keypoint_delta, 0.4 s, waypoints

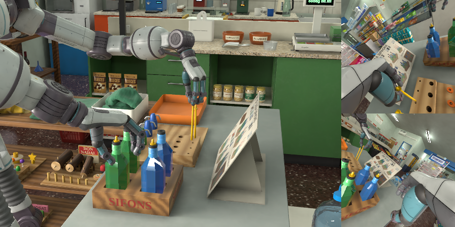R -128 488 1119, 29 95 12, 87 -32 37, 49, tips 22 23 153, 30 93 154, 6 93 154. L 94 511 1707, 1 100 0, -55 1 83, 11, tips 22 -40 153, 33 -72 154, 10 -70 154. Camera 743, 0 32 95, 100 -1 0

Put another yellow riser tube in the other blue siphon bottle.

R500500500496501498504498502t500500500i500500500m500500500 L457378395506499492494499510t500496499i500502499m500502499
